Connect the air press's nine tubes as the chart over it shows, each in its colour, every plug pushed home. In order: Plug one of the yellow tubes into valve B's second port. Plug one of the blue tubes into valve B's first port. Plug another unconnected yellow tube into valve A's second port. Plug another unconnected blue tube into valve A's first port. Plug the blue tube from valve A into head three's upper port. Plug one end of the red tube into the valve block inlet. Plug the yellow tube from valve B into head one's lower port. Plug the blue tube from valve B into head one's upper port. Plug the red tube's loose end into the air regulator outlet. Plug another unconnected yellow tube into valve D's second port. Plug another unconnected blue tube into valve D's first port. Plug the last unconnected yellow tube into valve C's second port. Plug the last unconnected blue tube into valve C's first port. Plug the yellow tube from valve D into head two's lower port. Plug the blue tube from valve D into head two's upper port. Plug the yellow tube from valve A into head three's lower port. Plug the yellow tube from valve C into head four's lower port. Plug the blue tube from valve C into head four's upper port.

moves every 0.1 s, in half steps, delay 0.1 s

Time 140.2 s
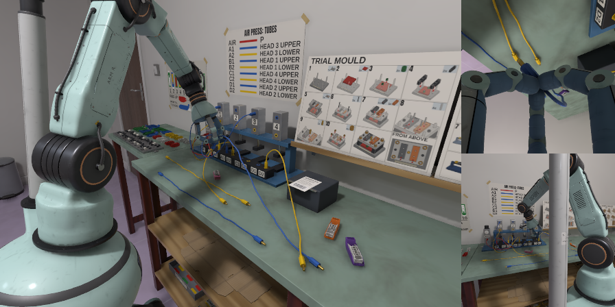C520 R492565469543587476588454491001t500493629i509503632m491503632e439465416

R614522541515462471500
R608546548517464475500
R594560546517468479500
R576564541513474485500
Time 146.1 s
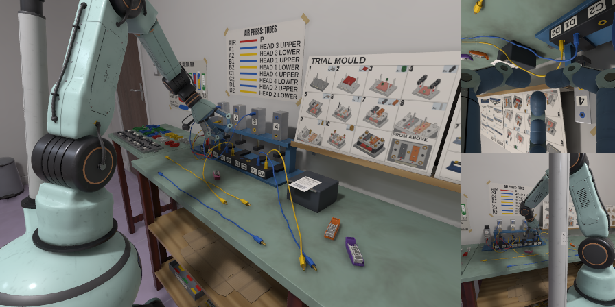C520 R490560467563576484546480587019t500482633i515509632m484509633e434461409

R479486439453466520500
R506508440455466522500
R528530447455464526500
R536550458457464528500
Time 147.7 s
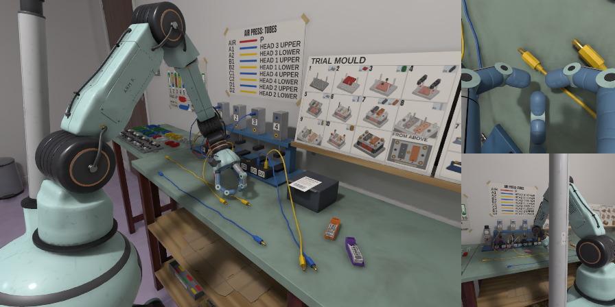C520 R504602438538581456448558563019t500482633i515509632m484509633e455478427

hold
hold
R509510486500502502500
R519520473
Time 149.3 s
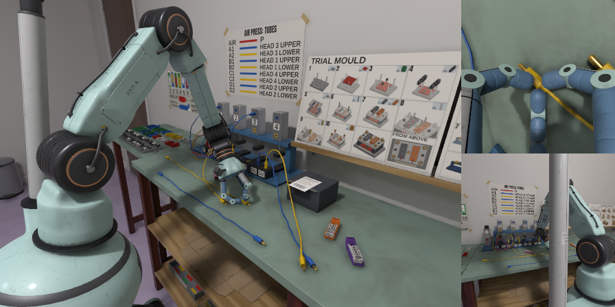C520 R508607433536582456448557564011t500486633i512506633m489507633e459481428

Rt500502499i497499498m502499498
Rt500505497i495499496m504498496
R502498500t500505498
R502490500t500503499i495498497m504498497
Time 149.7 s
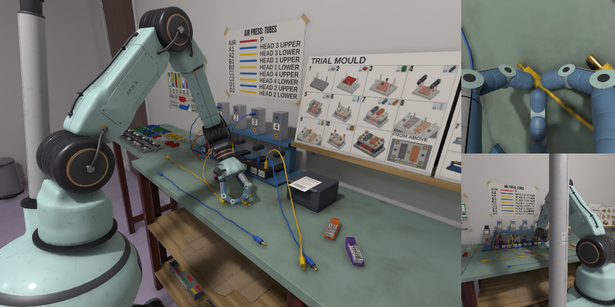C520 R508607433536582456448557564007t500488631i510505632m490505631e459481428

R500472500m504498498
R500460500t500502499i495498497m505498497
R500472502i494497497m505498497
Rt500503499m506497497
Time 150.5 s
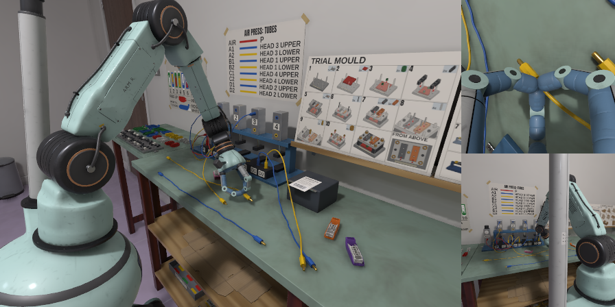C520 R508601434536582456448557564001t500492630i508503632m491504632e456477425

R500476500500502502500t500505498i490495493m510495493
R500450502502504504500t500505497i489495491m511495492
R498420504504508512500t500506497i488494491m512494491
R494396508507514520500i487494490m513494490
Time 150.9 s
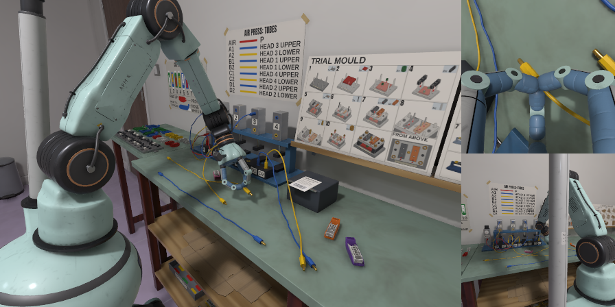C520 R507590434531584456448554567001t500493630i508503632m491504632e453472419

R487384519513520527500
R479380529519524533500
R472384543527526535500
R466398549533524531500
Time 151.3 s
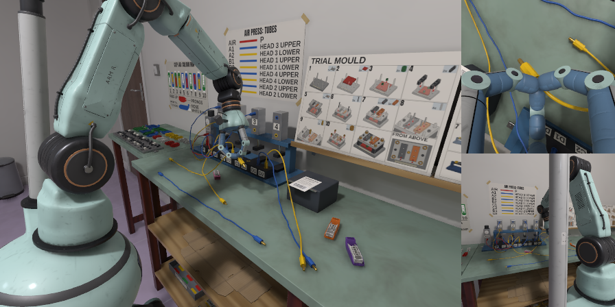C520 R501562442501595470452527583001t500493630i508504632m491504632e446464408

R474428541542518510500
R485464527545512486500
R489480516547508472500
R493486520549508470500
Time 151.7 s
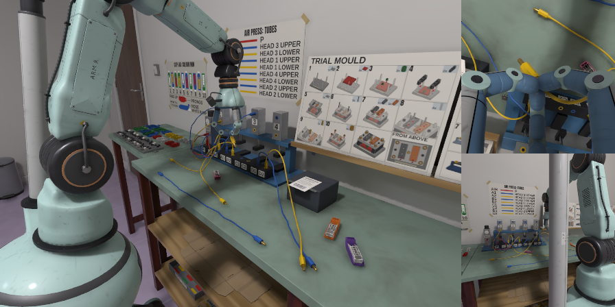C520 R497554449511599504460501592001t500493630i508504632m491504632e435458396

R500486556550506490500
R510486590543504516500
R517494577517502535500
R516504549490500546500
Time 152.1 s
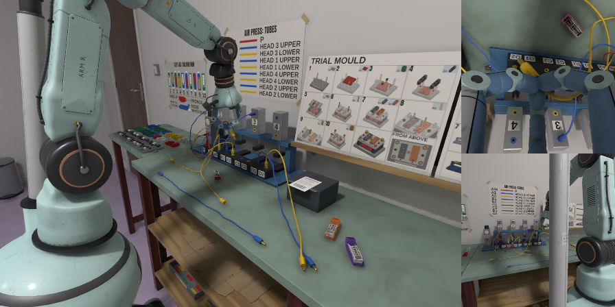C520 R499552464502597524464478591001t500493630i508504632m491504632e437459397

R516512541486500545500
R520520551500504538500
R531538573523512525500
R540556588544520510500
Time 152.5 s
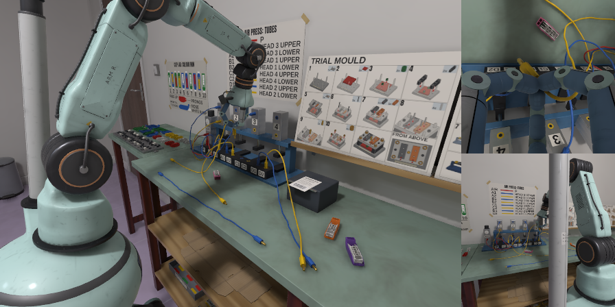C520 R503556476476594526474469591001t500493630i508504632m492504632e454468410

R542572588550522502500
R541582578546522496500
R538584560538520494500
R532580541528516493500
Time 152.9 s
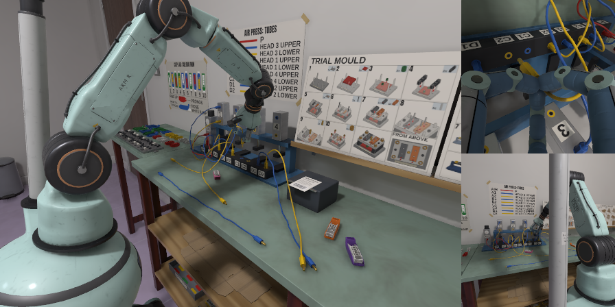C520 R512573494482580558487440579001t500493630i508504632m492504632e464477416

R523566525520512493500
R517552515512508496500
R508530506506504498500
hold
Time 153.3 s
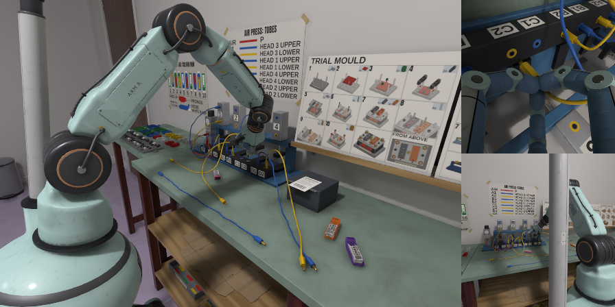C520 R516583499488574566490433574001t500493630i508503632m492504632e469482419

hold
hold
hold
Rt500506496m513494490
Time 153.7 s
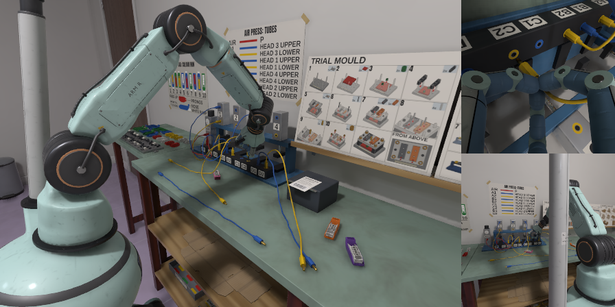C520 R516584498489574566490433573000t500493630i508503632m492503632e469482419

hold
hold
hold
hold
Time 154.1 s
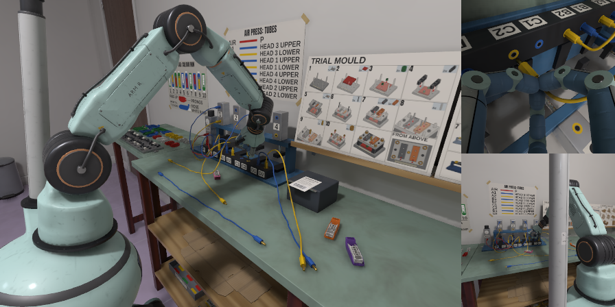C520 R516584498489574566490433573000t500493630i508503632m492503632e469482419

hold
hold
hold
hold
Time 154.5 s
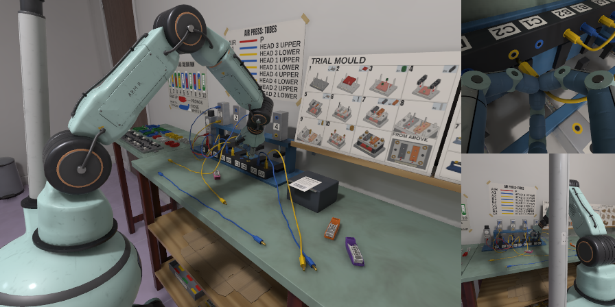C520 R516584498489574566490433573000t500493630i508503632m492504632e469482419

Ri487493490
hold
hold
R500502500502500500500
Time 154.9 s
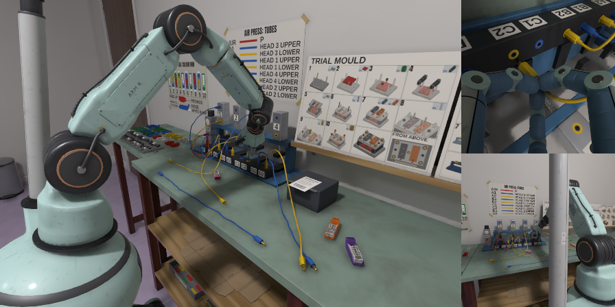C520 R516584498489574566490433573000t500493630i508503633m492503633e469482419

R500506500504500500500
R500508502506500500500
R500510502506500500500
R500510500
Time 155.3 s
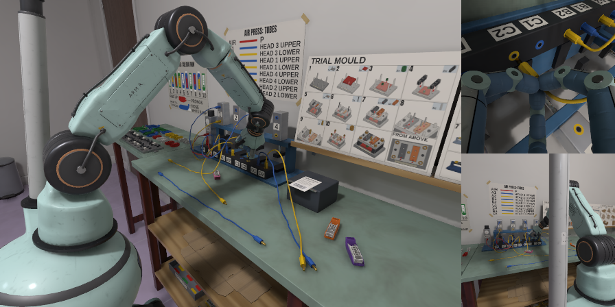C520 R516585499489572569490430571000t500493630i508503633m492504633e470483419

R500510500
R500510500
R500510500
R500510500
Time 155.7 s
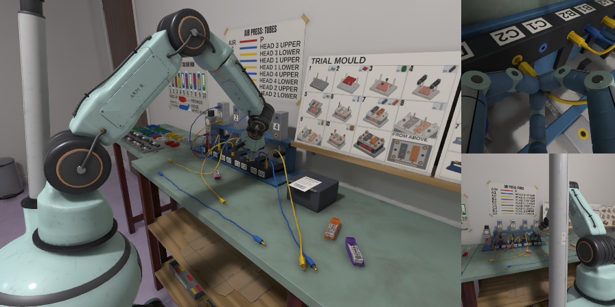C520 R516587499489571569490430571000t500493630i508504633m492504633e471484420

R500512500
R500514500
R500516500
R498516500
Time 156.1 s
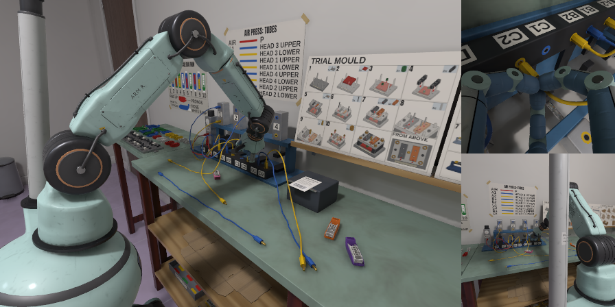C520 R516589499489571569490430570000t500493630i508504633m492504633e472485420

R498518500
R500522500
R500524500
R500518502
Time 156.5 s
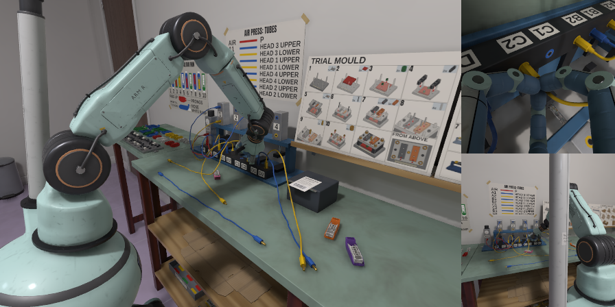C520 R516590498489571570490430570001t500494629i508505633m492505632e472486421

hold
hold
hold
hold
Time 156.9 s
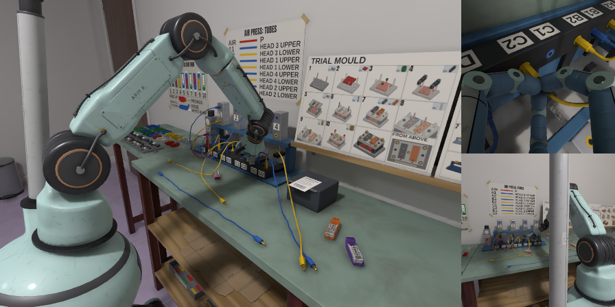C520 R516590498489571570489430570001t500495629i508505632m492506632e472486421

hold
hold
hold
R498508500
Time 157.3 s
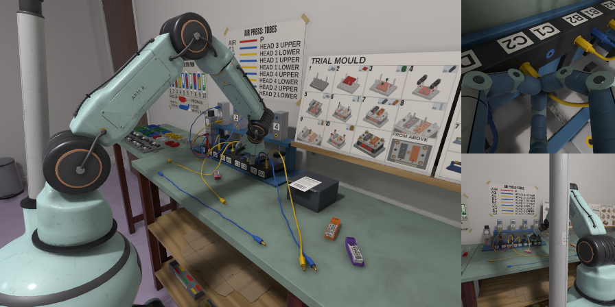C520 R516590498489571570489430570001t500495629i508505632m492506632e472486421

R500500500t500501499i491494493m509494493
R500496500t500494501i499499497m501499497
R500496500t500489503i506503500m494503500
R500494498t500490503i508505501m493505501
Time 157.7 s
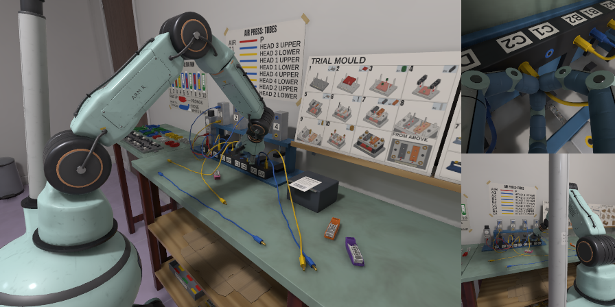C520 R516590499489571569490430571005t500488631i509504631m491505631e472486420

R500488496i508505501m493505501
R503476482i504502501m497502501
R506462462500502504500i501501500
R508442440497514516500
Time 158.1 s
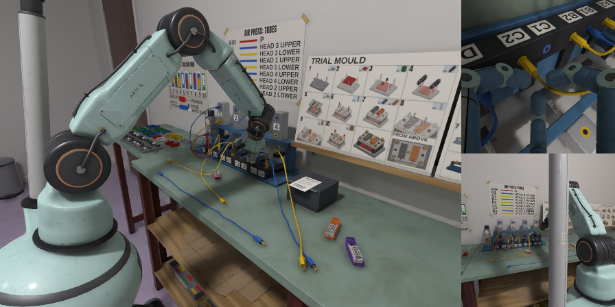C520 R517583492488571569493430571020t500482633i516509633m485509633e470482417

R501432426493524530500i499500500
R467446429490532540500
R434470441486538545500
R418486451484540549500
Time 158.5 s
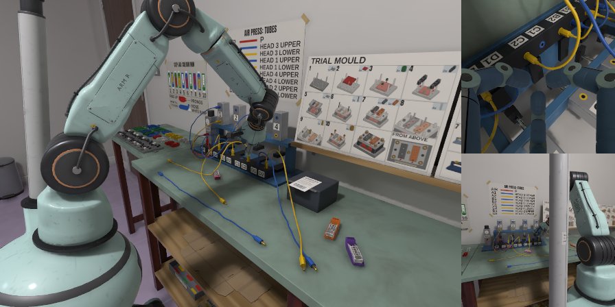C520 R510573479485572568527437573019t500482633i515509633m485509633e461471408

R416498461484540549500
R419504467484540549500
R421508471482540547500
R423508475480542547500
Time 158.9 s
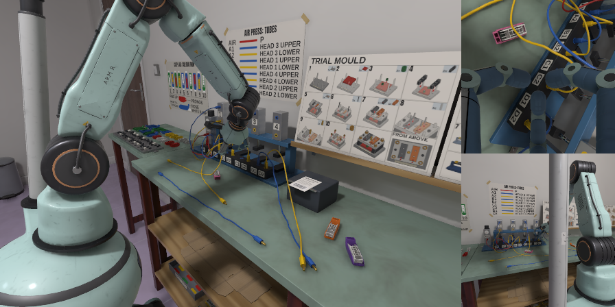C520 R492574471480574564567462564019t500482633i515509633m485509633e452465403

R425508479480540545500
R425508481480540545500
R427508483478542545500
R427506487478542543500
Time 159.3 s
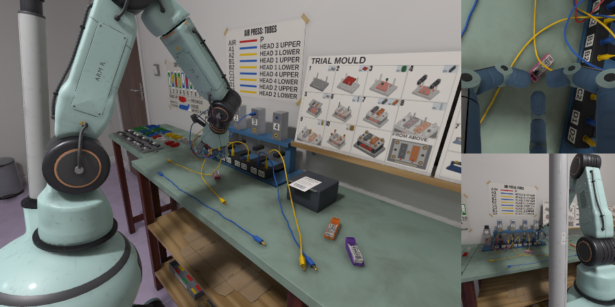C520 R475576467475576560591498541019t500482633i515509633m485509633e445462401

R426504493476542541500
R424504501476542541500
R422504511476542541500
R431504525475540537500
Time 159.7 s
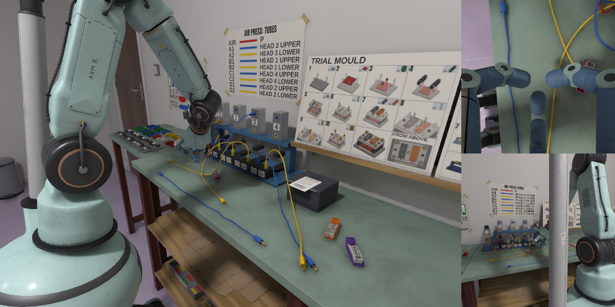C520 R458577467470577556595532507019t500482633i515509633m485509633e439459399

R436502539473540535500
R440504548475540533500
R442510554475542533500
R438534549473544533500
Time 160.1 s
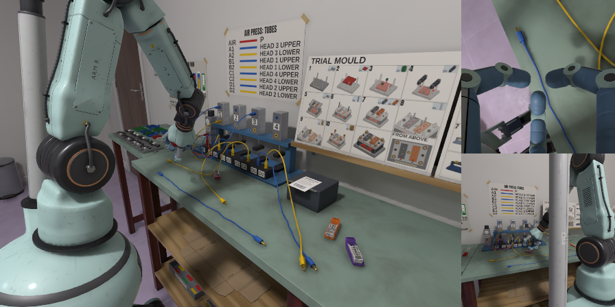C520 R445578477466580550580552472019t500482633i515509633m485509633e437460402

R436558539471544533500
R447576530475538527500
R461584526479532521500
R475572521486520513500
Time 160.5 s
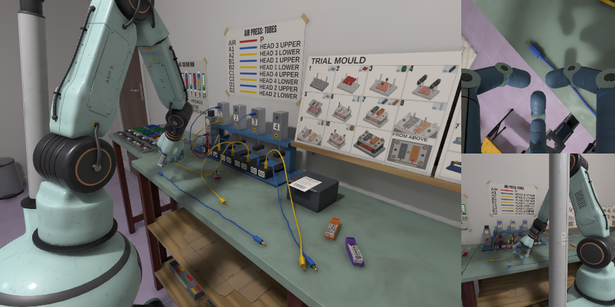C520 R433594484463582545556558440019t500482633i515509633m485509633e442467418

R483554517494512506500
R490530508
R498510502
hold
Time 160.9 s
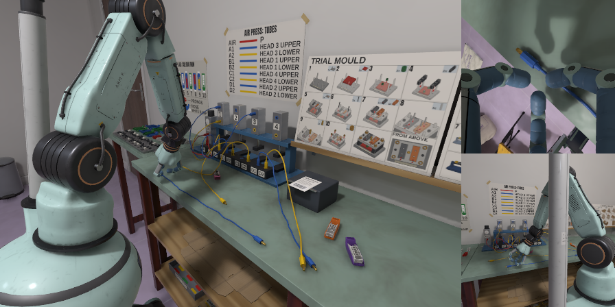C520 R431601486463582544551558436019t500482633i515509633m485509633e444471425

hold
R489510514500498500500
R477522527502496500500
R479526527
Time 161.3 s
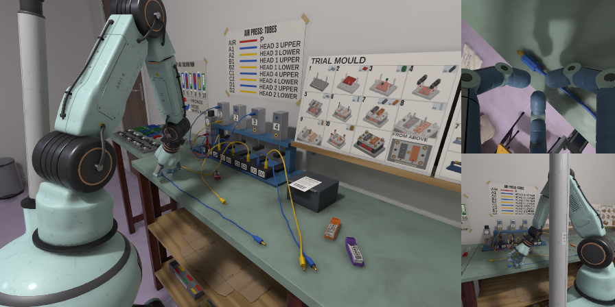C520 R428604489463582544552558437019t500482633i515509633m485509633e444474428

R487522519
R494514508
R498508502
R498506500
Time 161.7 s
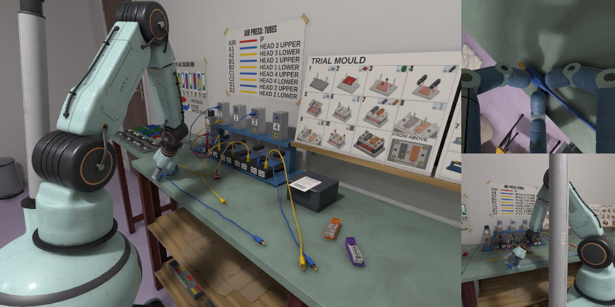C520 R427607491463581544552558437019t500482633i515508632m485509633e444476432

hold
hold
Rt500505500i496499501m505498500
hold
Rt500505500i495499500m505498500
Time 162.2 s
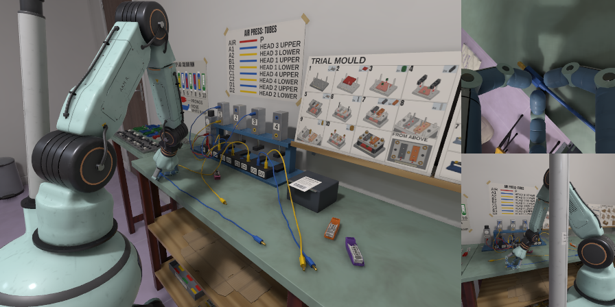C520 R426607491463582545552558437011t500486633i512506633m489507633e444476432

Rt500499500i495498500m505497500
Rt500499500i499500500m505497500
Rt500503498i495498496m505497496
R500500502
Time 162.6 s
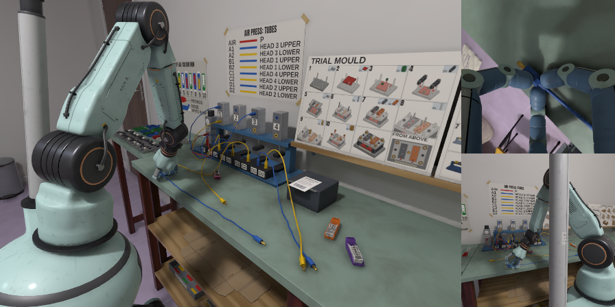C520 R427607491463581545552558437009t500485632i512505633m491505634e444476432

R500494502t500504498
R500482500m503499497
R500464500i495498497m504499497
R500464500i495498497
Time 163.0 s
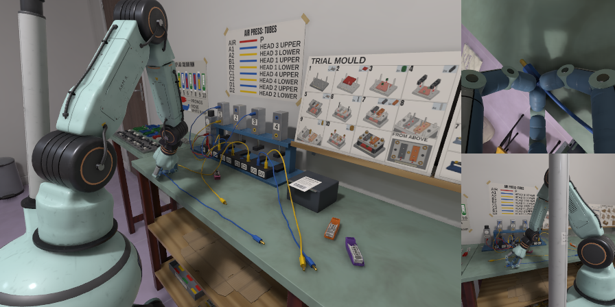C520 R427603492463581545552558437006t500489631i510505632m491504632e443474429

Rt500502499i494498496m505498496
R500496500i493497496m506498496
Rm507497495
Rt500504498i491496494m508496494
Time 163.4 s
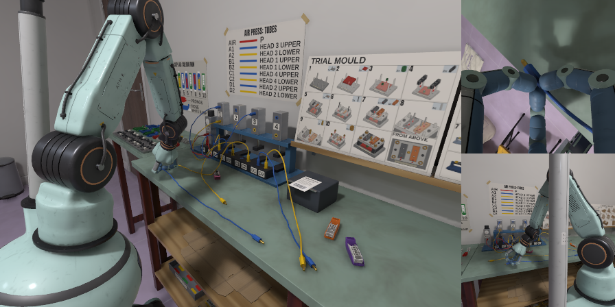C520 R427601492463581544552558437005t500489630i510504632m491504632e442472427

Rt500505498i490496494m509496494
R504488500i490495493m510495493
R510468500498496498500t500505498i489495493m511495493
R516446499498490498500t500504498i488495492m512495492
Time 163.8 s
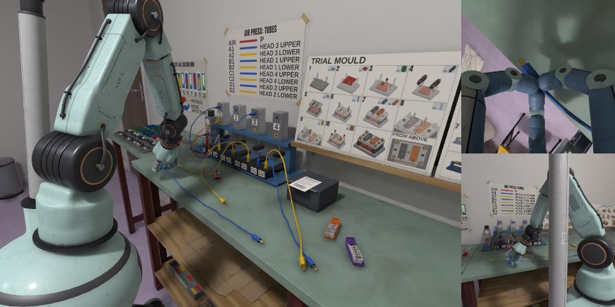C520 R428597491463582544553558438002t500492629i509503632m491503632e441470425

R524432499498486496500t500505498i487495491m513495491
R534424503496480494500t500506497m513494490
R542418508494472492500i487494490
R553416514491466486500m514494490
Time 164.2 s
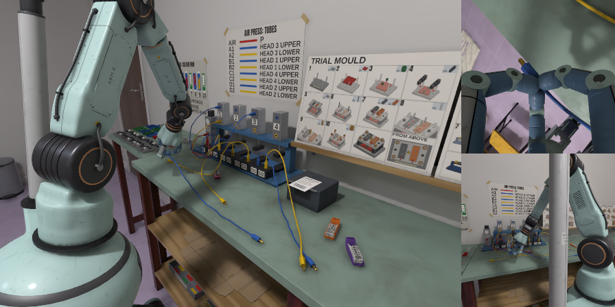C520 R436579492460585534567552447001t500493630i509503633m491503633e439465415

R569410523487458481500i486494490
R579420531485458475500
R581438535489462466500
R561460528505476464500
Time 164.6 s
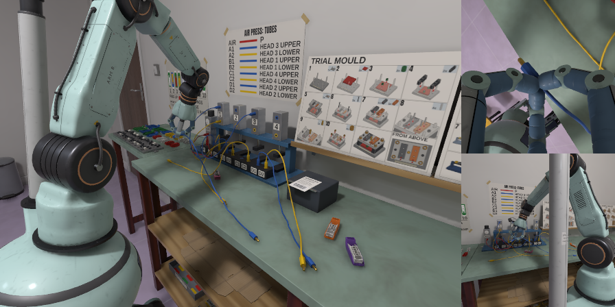C520 R451564497470594517587534464001t500493630i509503633m492503633e440466416

R533480513529492467500
R522488507539498466500
R534488511529494463500
R555492520510488458500
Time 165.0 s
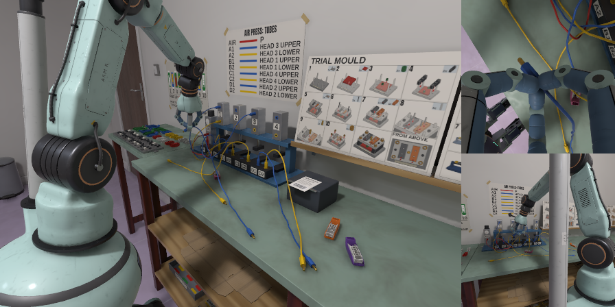C520 R460560500494593536595516475001t500493630i509503633m492503633e436461408

R573498525494486454500
R573504525480486461500
R561508520469488473500
R545510514457492486500
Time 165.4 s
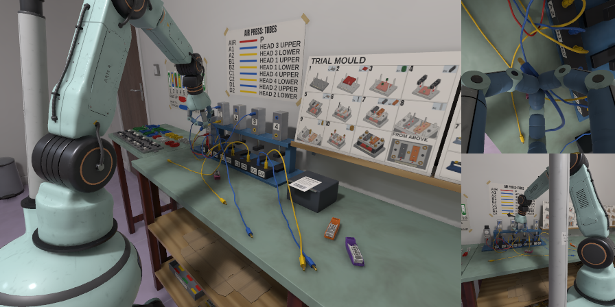C520 R475561505516596524598488485001t500493630i509503633m492503633e438465416

R528510511450494500500
R532518511458492494500
R559532512475488471500
R578548509490484452500
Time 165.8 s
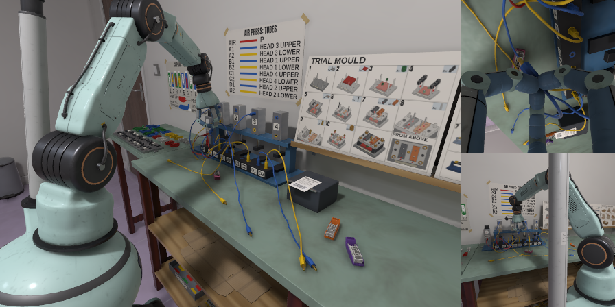C520 R485565506525597497597475497001t500493630i509503633m492503633e442475432

R584562505500482446500
R576566503504482452500
R566568501504484460500
R554558498505490470500
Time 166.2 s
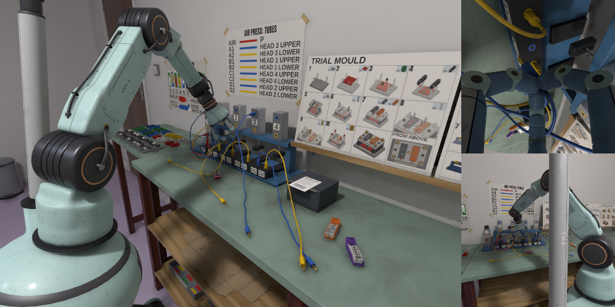C520 R503578507557582502582443507001t500493630i509503633m492503633e444480437

R540548496505492478500
R524532497504494488500
R510516498
hold
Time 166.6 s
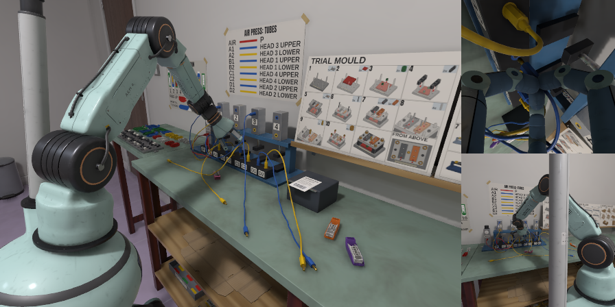C520 R509585507565576506575435509001t500493630i509503633m492503633e446484440

hold
hold
hold
hold
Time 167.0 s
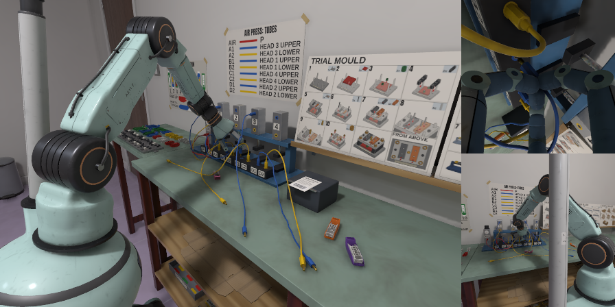C520 R509585507565576507575435509001t500493630i509503633m492503633e446483439

hold
hold
hold
hold
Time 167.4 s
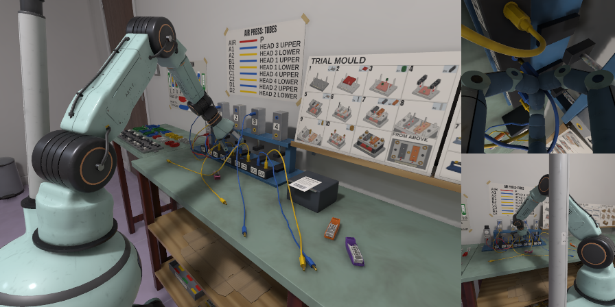C520 R509585507565576507575435509001t500493630i509503633m492503633e446483439

R500502500500500498500
R502504500500500494500
R502506498498500492500
R502508498498500490500
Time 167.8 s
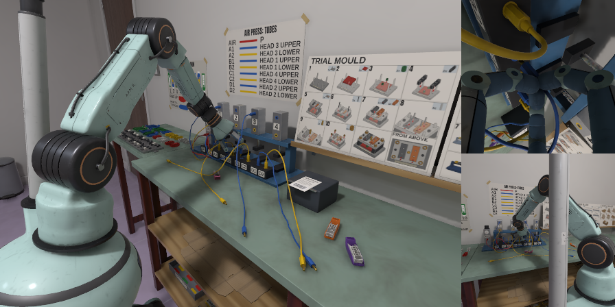C520 R510585507567574506573432510001t500493630i509503633m492503633e446484440

R502508498498500492500
R500510498
R500510498
R500512500
